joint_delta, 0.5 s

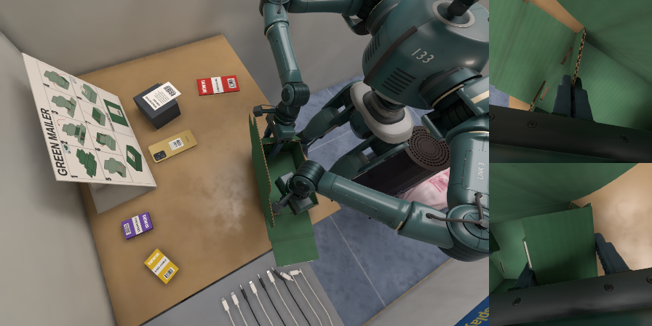R joints 91 15 -104 100 -108 65 -83, 457 39 76, 28 19 -94, -8 -97 -22, 63. L joints 95 46 -112 100 -96 70 -116, 483 232 51, 10 4 -99, 15 -99 -2, 3. Torso joints 428. Base. Camera 708 345 766, -20 -36 -91, -94 33 7

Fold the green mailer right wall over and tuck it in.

R507391435442458602580481 L498500501498502495493499 B500500500
